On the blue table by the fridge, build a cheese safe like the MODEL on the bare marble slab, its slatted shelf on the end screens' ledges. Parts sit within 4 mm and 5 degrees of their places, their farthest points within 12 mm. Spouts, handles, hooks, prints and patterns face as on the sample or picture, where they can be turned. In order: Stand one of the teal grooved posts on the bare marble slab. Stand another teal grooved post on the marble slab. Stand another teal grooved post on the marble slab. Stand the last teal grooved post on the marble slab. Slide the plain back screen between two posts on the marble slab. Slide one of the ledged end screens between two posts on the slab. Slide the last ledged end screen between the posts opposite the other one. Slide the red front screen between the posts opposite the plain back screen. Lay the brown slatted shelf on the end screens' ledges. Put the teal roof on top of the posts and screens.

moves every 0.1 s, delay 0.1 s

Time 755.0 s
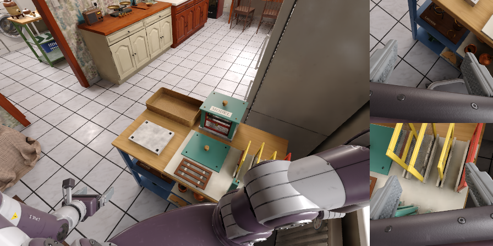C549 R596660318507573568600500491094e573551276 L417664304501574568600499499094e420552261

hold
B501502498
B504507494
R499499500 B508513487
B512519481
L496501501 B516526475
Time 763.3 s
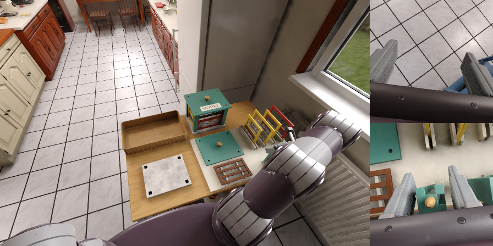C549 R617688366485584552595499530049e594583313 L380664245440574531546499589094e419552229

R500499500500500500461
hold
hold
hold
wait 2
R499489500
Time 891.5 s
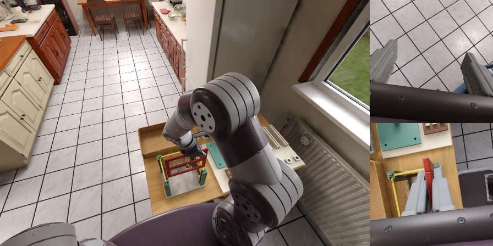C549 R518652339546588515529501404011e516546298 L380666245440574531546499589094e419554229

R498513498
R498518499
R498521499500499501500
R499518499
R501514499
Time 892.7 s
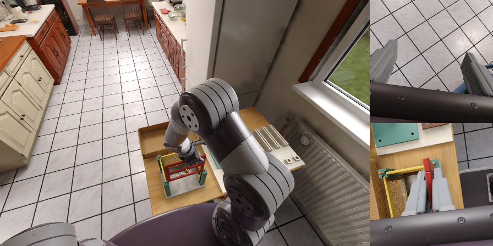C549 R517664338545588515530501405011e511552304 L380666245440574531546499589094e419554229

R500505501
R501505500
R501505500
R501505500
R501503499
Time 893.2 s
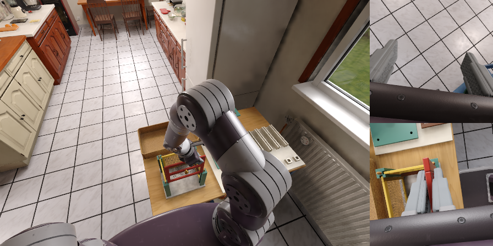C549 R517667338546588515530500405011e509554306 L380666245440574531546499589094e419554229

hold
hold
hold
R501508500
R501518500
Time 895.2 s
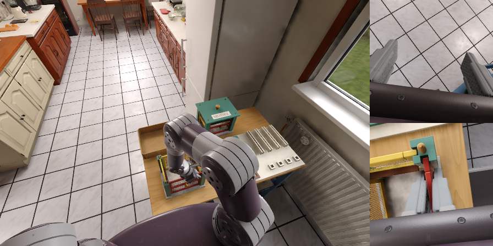C549 R517709338546588515530501405011e498590319 L380666245440574531546499589094e419555229

hold
R501503500500500501518
hold
hold
hold
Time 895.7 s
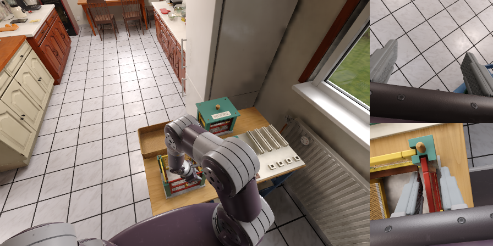C549 R517709338545588515530501405029e499591318 L380666245440574531546499589094e419554229

R500497499
R499490499e502493495
R497481499e505485489
R496470498e508476484
R497463498e510469484
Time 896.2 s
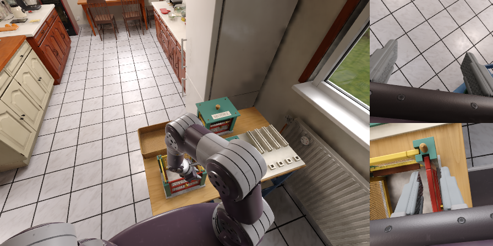C549 R516703337545588515530501405029e500587316 L380666245440574531546499589094e419554229

R505467501
R516478503499500499505
R531490508
R543500511500500498504
R548504512
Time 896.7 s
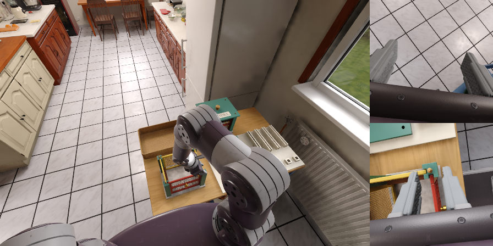C549 R525692340545588515530500405038e509576312 L380667245440574532546499589094e419555229

R550505512501500499504
R551505512501500499500
R550505512501500498504
R550505512
R550506513501500498504
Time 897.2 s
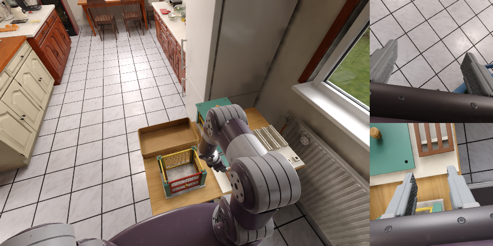C549 R552695346547587515530500405046e526579317 L380667245440574531546499589094e418555228

R549510513
R546517512
R541526510501501498500
R534534508501500498503
R524540506501500499500
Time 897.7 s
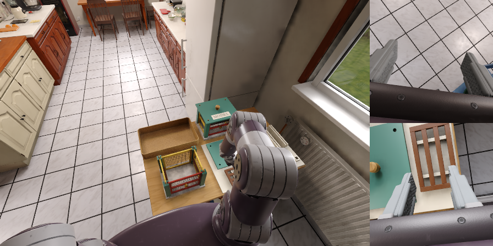C549 R576705352549586515529500404053e543588321 L380667245440574532546499589094e418555228

R514542503
R506533501
R502522501
R500511500
hold
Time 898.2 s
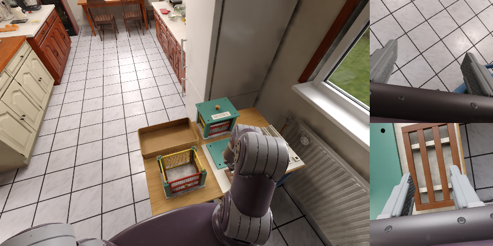C549 R582722354550585515529500404053e548607324 L380667245440574531546499589094e418555228

hold
hold
hold
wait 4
R502506500
R505513500
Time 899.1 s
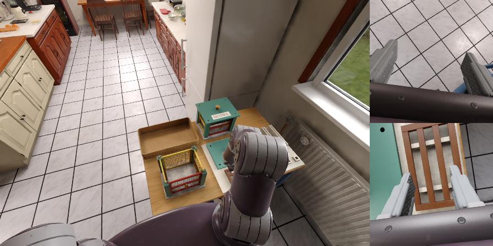C549 R582723354550585516529501404053e548608324 L380667245440574531546499589094e418555228

R509520502500499499500
R512524503
R514526503
R514525504
R512521504
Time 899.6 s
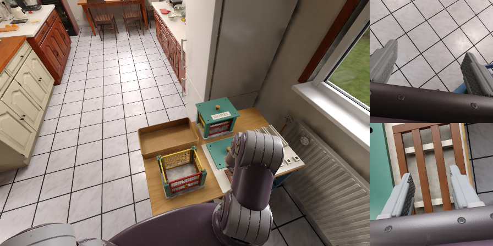C549 R588736355550585516530500405053e552620325 L380667245440574531546499589094e418555228

R510516503
R508512502
R506510502
R503506501
R501501500
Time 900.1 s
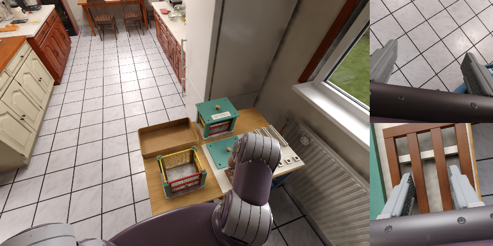C549 R593744357550585516530500405053e555629326 L380667245440574531546499589094e418555228

hold
R500499499500500500484
hold
R500499500
hold
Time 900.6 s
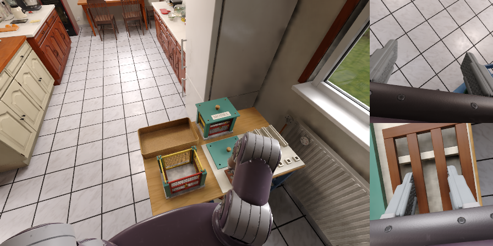C549 R593744357550585516530500405046e556630326 L380667245440574531546499589094e418555228

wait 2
R500489500
R500477500
R499464499
R498453499
R495447499
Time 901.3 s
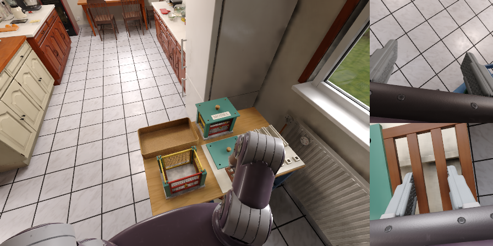C549 R593735357550585516531500405046e555621325 L380667245440574531546500589094e418555228

R491446499
R484448499
R476451499
R468457499
R461464498
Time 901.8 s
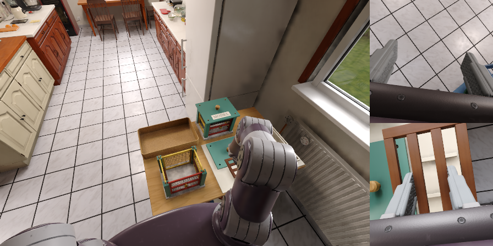C549 R586707357550585517531501405046e549594322 L380667245440574531546499589094e418555228

R455471497
R451477497
R448482498
R447487497
R447489497e467492493
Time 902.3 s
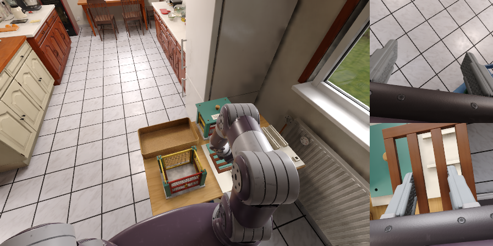C549 R561691356550585516530500405046e533579320 L380667245440574531546499589094e418555228

R447489497e468492493 Le502500500
R446488497
R446488497
R446489498
R446489498
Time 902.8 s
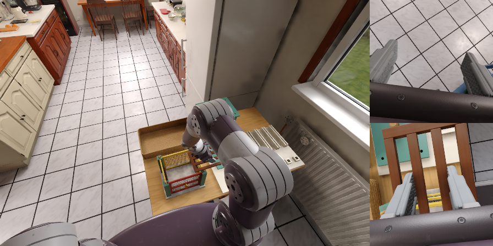C549 R531685354550585516530500405046e515575316 L380667245440574531546499589094e419555229

R447491497
R449496497
R458509498
R470522498500500501500
R484525499
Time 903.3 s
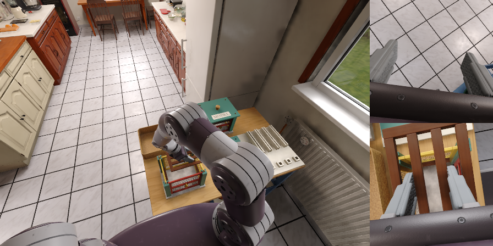C549 R504683353550585516530500405046e500577315 L380667245440574531546499589094e419555229

R494521500
R499512500
R501504499500500501500
R501500499
hold
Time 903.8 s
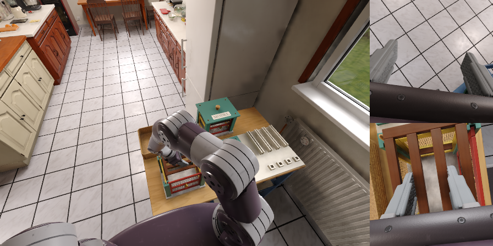C549 R499692352549585516530500405046e495585316 L380667245440574531546499589094e419555228

hold
hold
hold
R502499500
hold
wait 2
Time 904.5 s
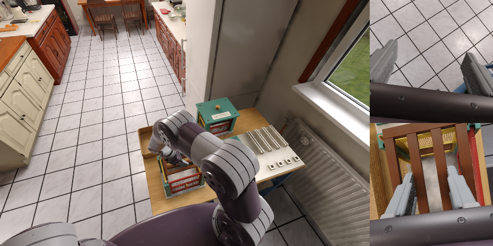C549 R500692352549586516530500405046e495584316 L380667245440574531546499589094e419555229

R500507498
R499514498
R499519498
R500521499
R501524500
R501526500
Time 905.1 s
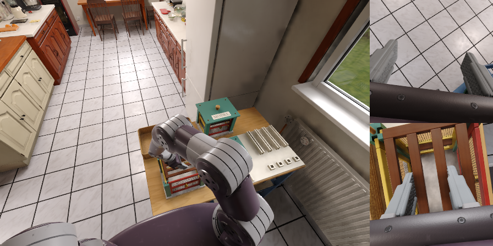C549 R499699352550585515530500405046e493591318 L380667245440574531546499589094e419555229

R501529500
R501530499
R501526499
R501522500
R501517500
